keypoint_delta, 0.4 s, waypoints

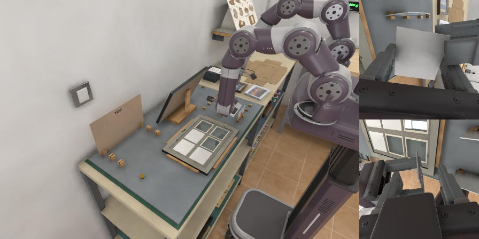R 259 582 931, -28 84 -47, 33 54 77, 62. L 265 615 895, 33 54 77, 53 -79 32, 75. Base. Camera 758, 0 62 79, 100 0 0

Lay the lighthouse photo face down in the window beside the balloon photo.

R518478521477502517504501502 L506491495473521506483508489 B500500500
